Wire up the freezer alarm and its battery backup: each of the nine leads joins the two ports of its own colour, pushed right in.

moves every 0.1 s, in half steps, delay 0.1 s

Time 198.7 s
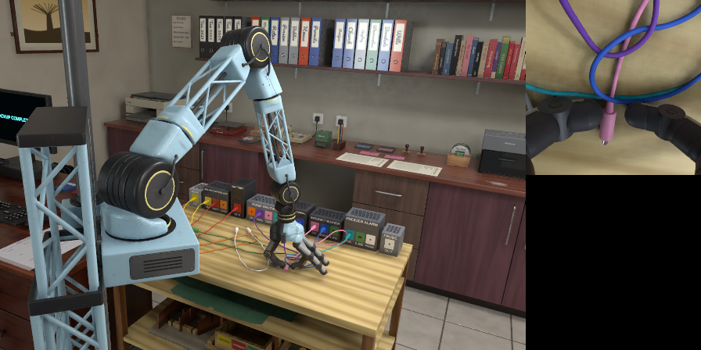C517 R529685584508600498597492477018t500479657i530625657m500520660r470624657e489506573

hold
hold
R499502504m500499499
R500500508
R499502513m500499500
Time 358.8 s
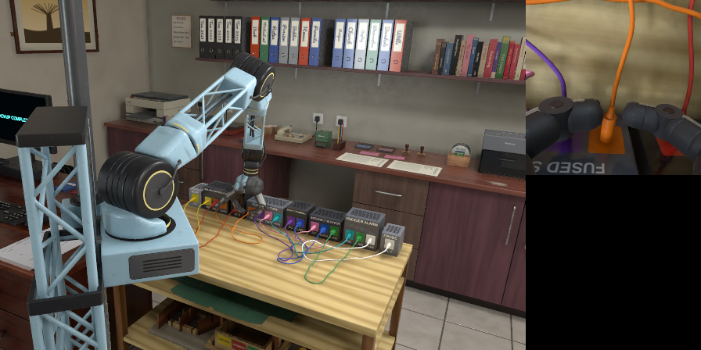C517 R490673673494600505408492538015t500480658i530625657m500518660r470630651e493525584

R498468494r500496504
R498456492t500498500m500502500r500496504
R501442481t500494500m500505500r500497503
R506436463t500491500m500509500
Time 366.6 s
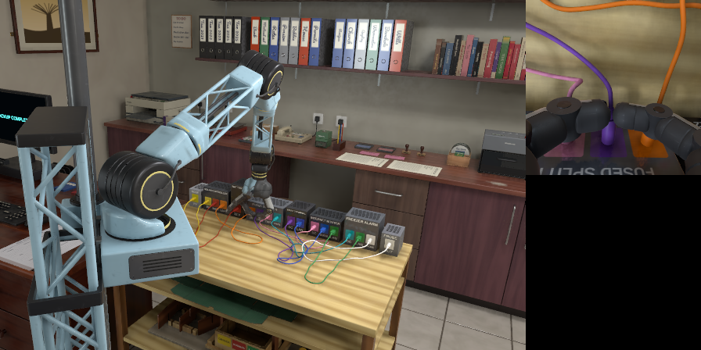C517 R499674667495599509408491539001t500485657i530613666m500510659r470617664e499523579

R496502495
R496502495t500501500m500499500
hold
Rt500501500
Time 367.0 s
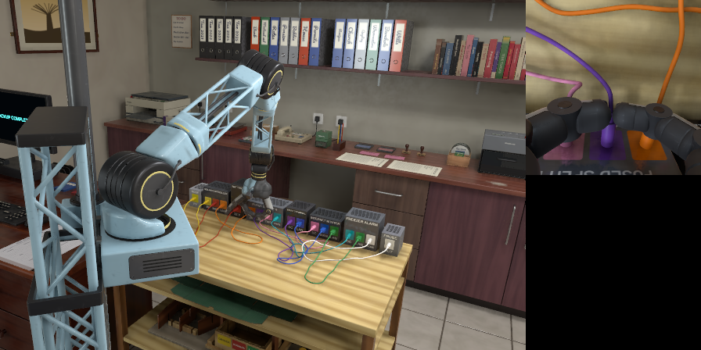C517 R498675667495599510408491539000t500486657i530613666m500509659r470617664e499523579

hold
Rt500501500
R500500500502500501500t500502500m500498500
R501498504504496501500t500503499i500495503m500497499r500498501
R504496507507494502500i500492505m500496499r500496503
R505498509t500504498i500492505m500496498r500495504
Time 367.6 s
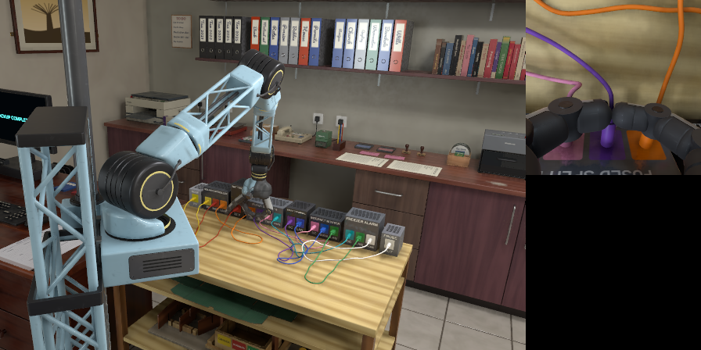C517 R498674667494599511408490537000t500487657i530611667m500508659r470614666e500523578

R504500507t500503499i500492505m500497499
R503500510t500503499
R503502512i500494503m500496498r500499500
R505502511t500503499i500495503m500496498r500498501
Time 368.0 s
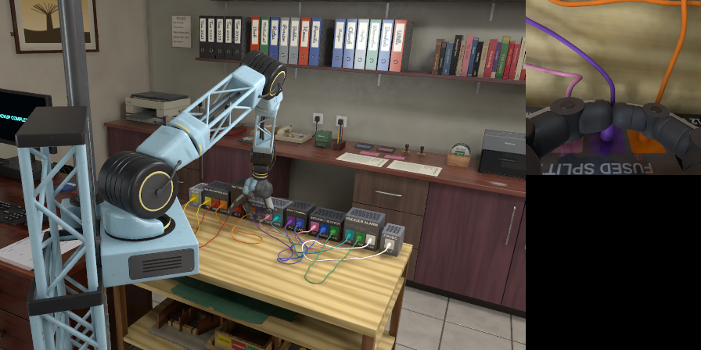C517 R499674668493599513408489537000t500488657i530603672m500508659r470611668e501523578

R506502515i500495502r500497502
R507502519i500496502r500494504
R508502523i500497501
Rt500502499i500498501r500496502
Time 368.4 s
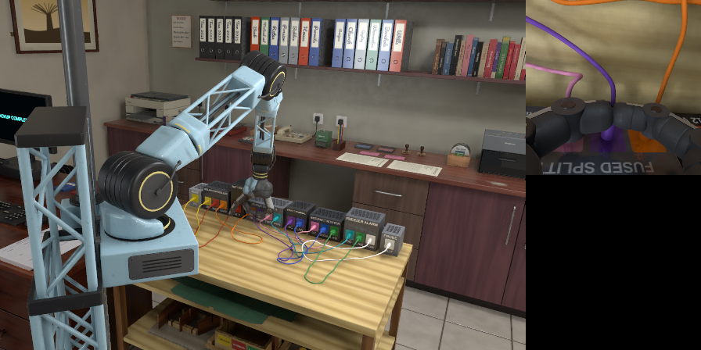C517 R499674668493599512408489537000t500489656i530596676m500508659r470608670e501524578

Rt500501500m500497499
Rr500496502
Rt500502500r500494503
Rm500496499
R504502515t500500501i500508496m500500499r500501500
R502502508499498498500t500495502i500519489m500506501r500509494
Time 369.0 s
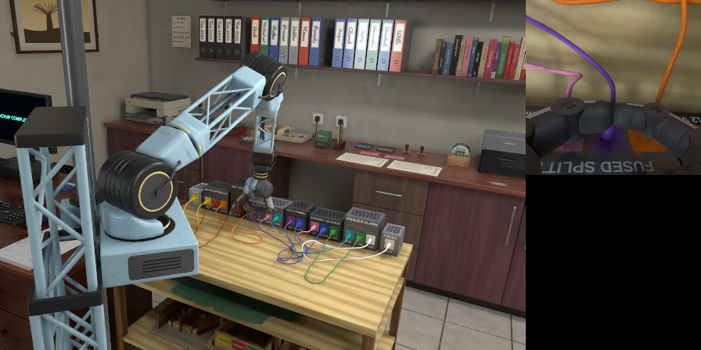C517 R499674668493599513408489537000t500488656i530595676m500507659r470606671e501524578

R499502502498498492500t500492502i500522486m500509502r500512492
R496500501494500487500t500491502i500519487m500508502r500512491
R496498499495500489500t500491502i500513491r500511491
R498496499t500493502i500508494m500503500
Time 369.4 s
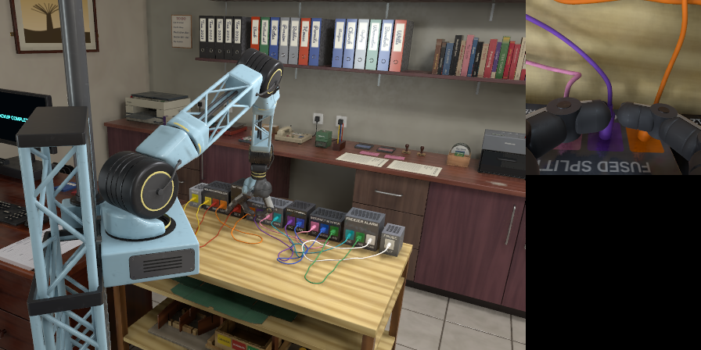C517 R499674668497599511407493537008t500484657i530616664m500515660r470618663e497522580

Ri500504496
Rt500500501i500502498r500505496
Rt500502500
Rr500502498
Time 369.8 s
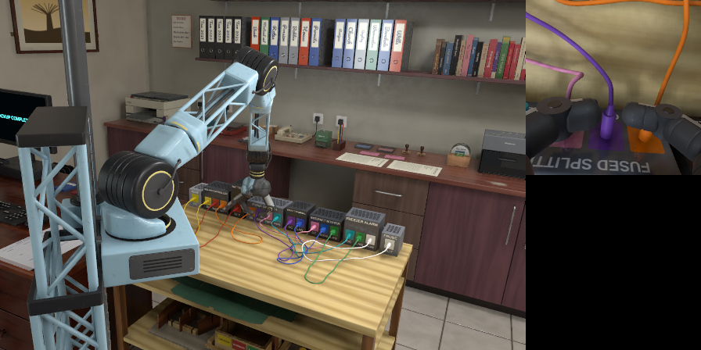C517 R499673668500599510407496537017t500478659i530624657m500518660r470622659e495521581

R501498498r500501499
R499490498
R498480499
R497468497
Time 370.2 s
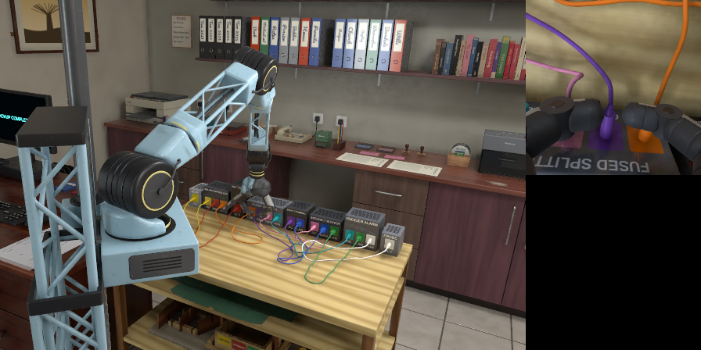C517 R499672668500599510407496536015t500480658i530625656m500518660r470625657e495520580

R496458493t500498500m500502500
R488446487t500495500m500505500e484454479
R478434479t500492500m500508500
R458432468498502501500t500489500m500511500
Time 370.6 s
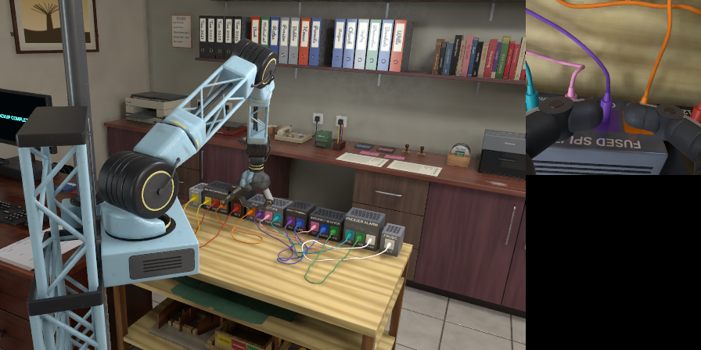C517 R497663666500599510407496536020t500477658i530625656m500521660r470625657e492511575

R442436456t500488500m500512500
R428446449496504499500t500488504m500512504
R421454445492506500500t500488509m500512509
R418466442490506501500t500489512m500511512
